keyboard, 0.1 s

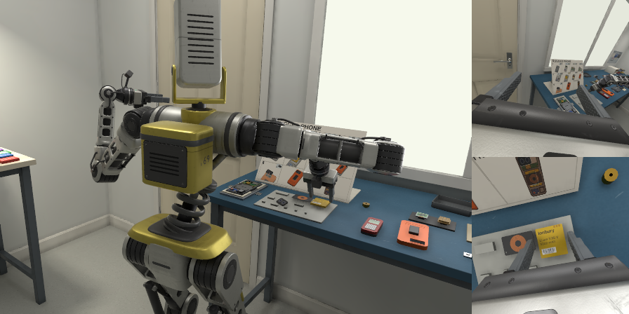R 336 457 1189, 23 91 35, 84 0 -54, 66. L -289 139 1389, 91 7 41, 41 1 -91, 110. Base. Camera 500, 1 26 97, 100 -4 0

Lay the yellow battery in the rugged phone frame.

R> f2
